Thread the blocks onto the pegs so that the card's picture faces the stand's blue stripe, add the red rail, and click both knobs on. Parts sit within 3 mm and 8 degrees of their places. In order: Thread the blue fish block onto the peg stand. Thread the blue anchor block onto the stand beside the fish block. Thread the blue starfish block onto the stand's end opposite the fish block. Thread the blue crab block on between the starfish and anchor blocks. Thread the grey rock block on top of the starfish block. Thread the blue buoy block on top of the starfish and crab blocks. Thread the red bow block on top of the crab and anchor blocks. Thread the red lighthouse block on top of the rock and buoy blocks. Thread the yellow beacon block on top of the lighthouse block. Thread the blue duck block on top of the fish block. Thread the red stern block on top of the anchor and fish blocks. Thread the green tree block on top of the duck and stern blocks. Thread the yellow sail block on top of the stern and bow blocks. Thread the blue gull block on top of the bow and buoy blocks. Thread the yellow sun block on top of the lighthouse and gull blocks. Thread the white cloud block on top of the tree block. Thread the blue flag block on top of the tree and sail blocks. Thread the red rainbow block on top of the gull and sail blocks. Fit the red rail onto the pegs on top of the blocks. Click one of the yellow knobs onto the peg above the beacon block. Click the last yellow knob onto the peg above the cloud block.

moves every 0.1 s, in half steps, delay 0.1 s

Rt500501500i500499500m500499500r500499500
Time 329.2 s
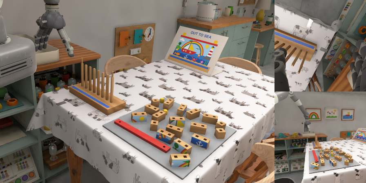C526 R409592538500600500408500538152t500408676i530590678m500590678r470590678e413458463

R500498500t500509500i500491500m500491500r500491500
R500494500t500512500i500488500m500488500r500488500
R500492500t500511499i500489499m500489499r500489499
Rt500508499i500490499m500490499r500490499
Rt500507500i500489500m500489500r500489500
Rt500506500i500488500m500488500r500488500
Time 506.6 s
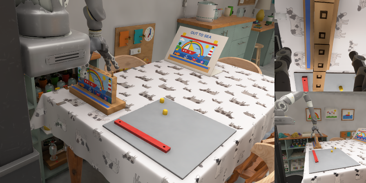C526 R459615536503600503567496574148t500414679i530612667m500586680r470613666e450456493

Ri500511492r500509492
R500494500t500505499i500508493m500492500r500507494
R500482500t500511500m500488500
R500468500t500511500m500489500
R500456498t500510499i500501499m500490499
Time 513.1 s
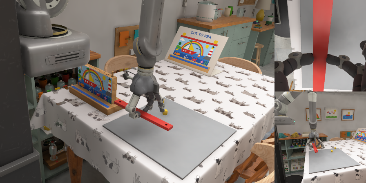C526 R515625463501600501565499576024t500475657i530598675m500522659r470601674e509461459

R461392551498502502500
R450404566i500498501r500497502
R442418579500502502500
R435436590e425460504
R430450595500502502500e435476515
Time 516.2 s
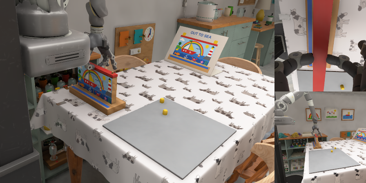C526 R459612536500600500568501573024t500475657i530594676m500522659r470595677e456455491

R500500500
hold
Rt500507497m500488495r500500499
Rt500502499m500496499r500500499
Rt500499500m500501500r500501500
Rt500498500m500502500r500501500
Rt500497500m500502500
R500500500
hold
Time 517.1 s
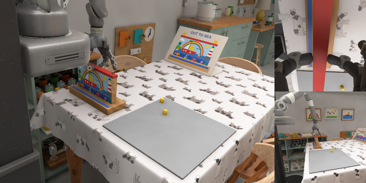C526 R459612536500600500568500573029t500472657i530594677m500525660r470595676e456455491

Rt500499500
R500496500t500498500i500502499m500504500r500502499
R500476500t500495500i500516492m500506500r500515492
R502456500i500517491m500506500r500520488
R510450499i500516490r500520487
R524456501i500512491r500514490
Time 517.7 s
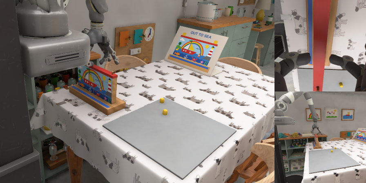C526 R460605537500600500568500573040t500467657i530609669m500530660r470611668e456451488

R555474510i500512490r500510492
R587494514i500510492r500506495
R611510512r500503497
R624518507
R627524500502500498500i500501499
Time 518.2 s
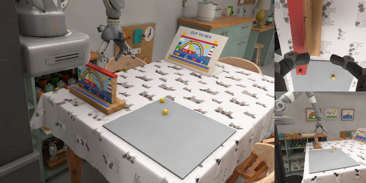C526 R481602539500600500568501573042t500466657i530624658m500531660r470622659e466451485

R627528489r500504496
R622532477
R620538464
R614542451502502498500
R605542440
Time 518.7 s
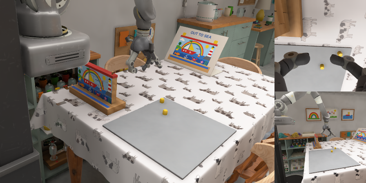C526 R516611533500600500568500573042t500466657i530624657m500531660r470622660e487461483

R599546431503500496500
R593550426
R583554427
R570558433
R547552454
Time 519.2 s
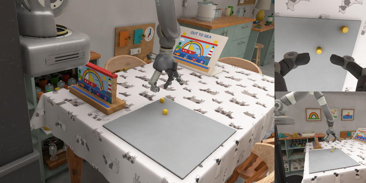C526 R542626514501600501568498573042t500466657i530624657m500531660r470622660e506471475

R526542475
R509524491
R502506498
hold
hold
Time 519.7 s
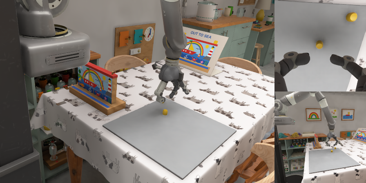C526 R547633509501600502568498573042t500466657i530624657m500531660r470622660e512478472

R500526500t500504501m500496500r500503497
R500554500498500502500t500505499i500498502m500494498r500502498
R500568500497500504500t500504500i500501500m500497500r500503497
R500566502t500505499i500498502m500493498r500502498
R498552500500500500500t500509497i500494505m500486494r500499501
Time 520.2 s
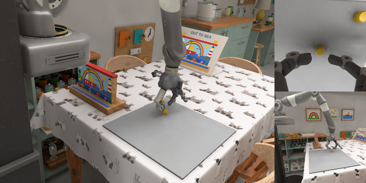C526 R547645509500600500569500573034t500470657i530625657m500527659r470621661e515487475

R500532500t500500499i500499500m500498500r500504496
R502516500t500505498i500501499m500493498r500502498
R500506500t500501502i500507494m500500504r500505495
Rt500502502
Rt500502500i500505496m500497500r500505496
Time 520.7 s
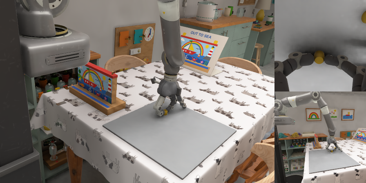C526 R547651509500600500569500573020t500475657i530621661m500519659r470619662e516494476

Rt500508496i500498501m500486492r500501499
Rt500513493i500493506m500478486r500497503
Rt500513493i500492506r500493506
Rt500516493i500492506m500477487r500493505
Ri500492506r500493505
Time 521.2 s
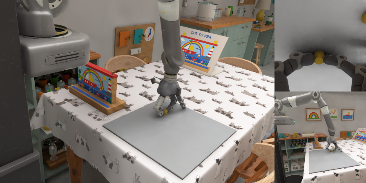C526 R547651509500600500569500573017t500477656i530616664m500517658r470615665e516494476

Ri500492505r500495503
Ri500492505m500476486
Ri500492505r500498501
Ri500492505
hold
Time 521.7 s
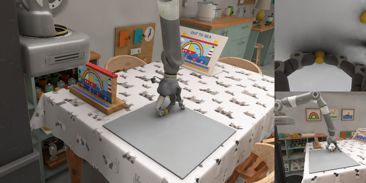C526 R547651510501600501569499573016t500478657i530607670m500518659r470607671e516494476

R498500498
R497482495
R494456497
R488426498
R472408496
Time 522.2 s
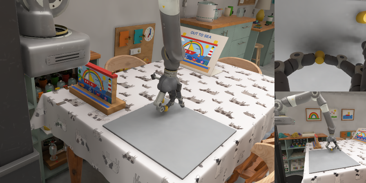C526 R546644509500600501569499573016t500478657i530601674m500518659r470603674e515489475

R444404494
R418410493500500500500
R402420492
R394426495
R391432503500500500500
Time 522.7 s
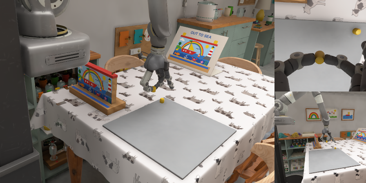C526 R526619507501600501569498573016t500478657i530601674m500517659r470602674e501463473

R388440508
R384446518
R387450525500498500500
R393460529
R405470531e441476506
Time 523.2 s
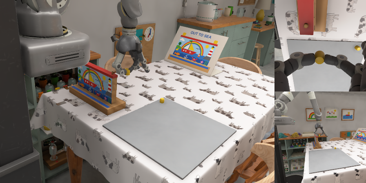C526 R495603512503600503568496573016t500478657i530601674m500517659r470602674e477445473

R430488525
R455504516
R479508507
hold
Ri500499500m500475485
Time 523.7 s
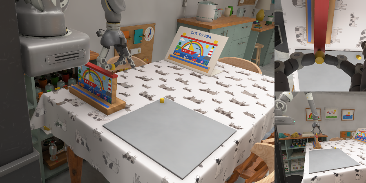C526 R481602516502600502568497573016t500478657i530601674m500517659r470602674e466443475

hold
Ri500498501
R500508502500500502500i500497501
R500516500498500502500
R500516500498500502500
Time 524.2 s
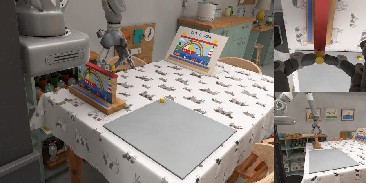C526 R481603516501600502568498573016t500478657i530597675m500517659r470602674e467443476

R500516500i500498501m500475484
R500516498
R500516498
R500510500
hold
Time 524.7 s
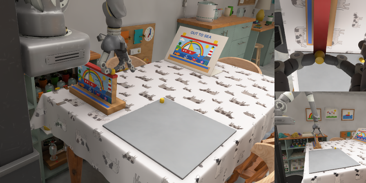C526 R481607516501600501568499573016t500478656i530595676m500517659r470602674e469447479

hold
hold
R500506500
R500512500
R498514500
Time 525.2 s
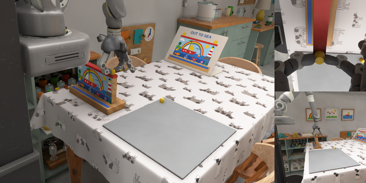C526 R481608516501600501568499573016t500478656i530595676m500517658r470602674e469447480

R498516498t500513495
R498516500500500500500
Rt500514494m500476488
R498508498
R498502498
R498496498
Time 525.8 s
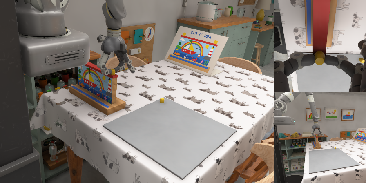C526 R481608516501600502568498573016t500478656i530595676m500517658r470602674e469447480

R498494500
R498494500
R498494500
Rm500476485
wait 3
Rt500508496m500487493r500503498
Rt500501500m500499500r500501500
